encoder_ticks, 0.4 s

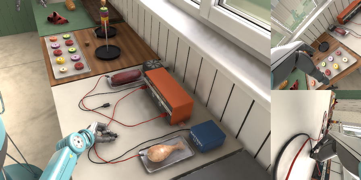R joints 71 70 -77 129 27 -28 -17, 550 -206 14, 77 -8 -63, 10 99 0, 2, tips 15 34 125, 16 59 126, 6 44 74. L joints 45 98 25 117 105 -99 31, 398 405 336, 0 0 -100, -100 0 0, 96, tips 15 12 123, 21 -106 124, 4 -106 125. Torso joints 132. Base. Camera 410 -749 731, 31 69 -65, 91 -41 0
2852,2849,1175,3512,2358,1725,1851,2,15,34,125,16,59,126,6,44,74,2561,3168,2332,3383,3237,917,2402,96,15,12,123,21,-106,124,4,-106,125,132,0,0,2048

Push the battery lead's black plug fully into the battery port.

2856,2849,1174,3511,2364,1725,1848,0,16,50,120,18,45,121,6,44,69,2561,3168,2332,3383,3237,917,2402,96,15,12,123,21,-106,124,4,-106,125,132,0,0,2048
